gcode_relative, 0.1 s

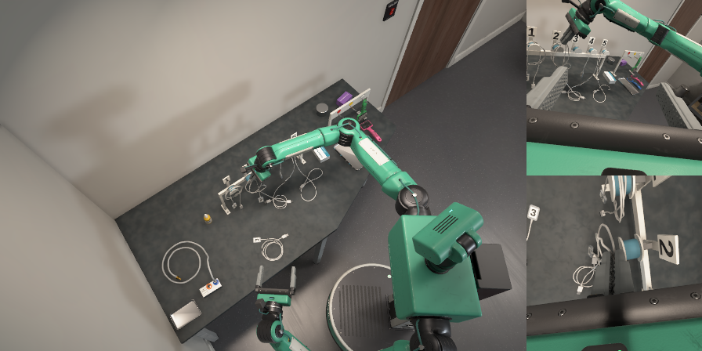R 709 -441 1099, 36 0 -93, 61 -76 23, 3. L 571 16 1268, -7 -99 -7, -96 5 26, 110. Camera 524 325 2578, 8 -47 -88, -100 -6 -6

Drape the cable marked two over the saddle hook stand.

T1 G91 G1 X4.6 Y-6.2 Z-1.4 A0.0 B0.0 C0.0 S5.0
